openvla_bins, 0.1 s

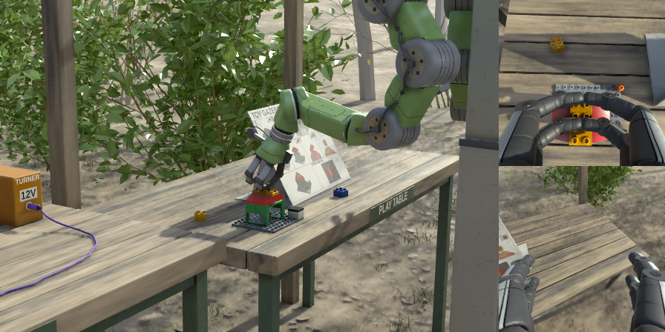R 615 -239 2533, -43 42 80, 84 -12 52, 126, tips 18 -74 147, 18 74 147, -18 74 147, -18 -74 147. L 24 56 2061, -36 84 41, 54 -18 83, 0, tips 18 8 130, 18 -5 130, -18 -6 128, -18 6 128. Base. Camera 585, 0 -98 -21

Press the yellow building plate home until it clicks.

128 128 128 128 128 128 255 128 128 128 128 128 128 128 128 128 128 128 128 128 119 126 128 128 128 0 128 128 128 128 128 128 128 128 128 128 128 128 128 128 128
